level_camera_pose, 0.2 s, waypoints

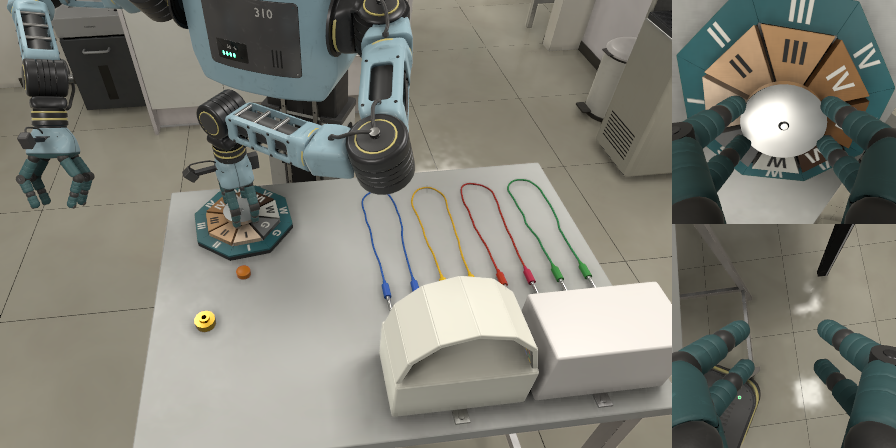R -529 676 736, -1 83 -56, -100 0 2, 52, tips 19 -34 131, 19 34 131, -19 34 131, -19 -34 131. L -200 740 777, 0 100 0, -38 0 92, 57, tips 19 36 131, 19 -37 131, -19 -37 131, -19 37 131. Base. Camera 786, -1 71 70, 100 1 0
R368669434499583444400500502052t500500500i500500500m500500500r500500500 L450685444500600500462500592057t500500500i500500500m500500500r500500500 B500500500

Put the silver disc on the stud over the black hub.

Ri500501500 L450687444500600500462500592042t500495499i500507499m500508499r500492499
